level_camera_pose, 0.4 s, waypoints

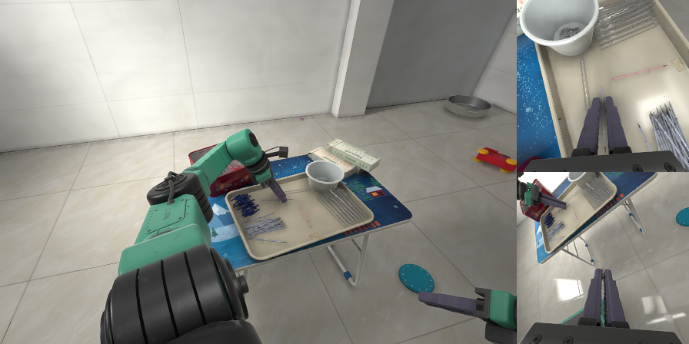R 301 461 231, -34 75 57, 85 50 -16, 4. L 75 561 603, 50 86 5, 9 0 -100, 9. Camera 1048, 0 61 79, 100 0 0
R575615308466575557585550484004 L519640401550586505509500400009

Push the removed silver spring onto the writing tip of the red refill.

R575615308467575557585550484000 L519637401550586507514500401010
